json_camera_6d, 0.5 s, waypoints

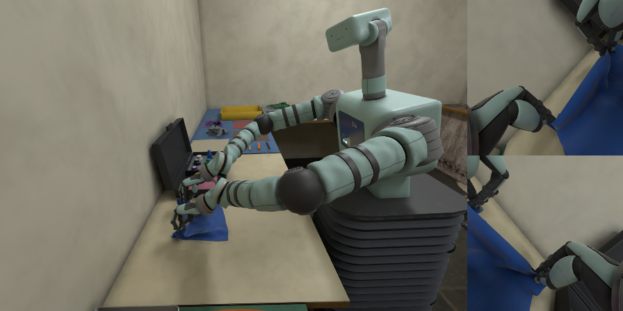R -185 171 946, -29 91 31, -95 -22 -22, 0, tips 13 31 105, 18 42 105, 3 44 106. L -170 234 793, -28 88 38, 96 28 7, 0, tips 9 -42 101, 17 -34 102, 3 -43 105. Base. Camera 548, -4 -93 -38
{"right": {"position": [-0.185, 0.171, 0.946], "rotation": [0.134, 0.362, -0.923, -0.949, -0.222, -0.224], "gripper": 0.000, "thumb": [0.013, 0.031, 0.105], "index": [0.018, 0.042, 0.105], "middle": [0.003, 0.044, 0.106]}, "left": {"position": [-0.170, 0.234, 0.793], "rotation": [0.048, -0.378, 0.924, 0.958, 0.280, 0.065], "gripper": 0.000, "thumb": [0.009, -0.042, 0.101], "index": [0.017, -0.034, 0.102], "middle": [0.003, -0.043, 0.105]}, "base": [0.000, 0.000, 0.000]}

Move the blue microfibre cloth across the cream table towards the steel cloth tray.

{"right": {"position": [-0.192, 0.171, 0.948], "rotation": [0.134, 0.363, -0.922, -0.946, -0.232, -0.228], "gripper": 0.000, "thumb": [0.019, 0.073, 0.077], "index": [0.014, 0.014, 0.088], "middle": [0.004, 0.028, 0.097]}, "left": {"position": [-0.174, 0.234, 0.791], "rotation": [0.039, -0.377, 0.925, 0.953, 0.292, 0.079], "gripper": 0.000, "thumb": [0.018, -0.072, 0.080], "index": [0.013, -0.014, 0.088], "middle": [0.004, -0.030, 0.097]}, "base": [0.000, 0.000, 0.000]}
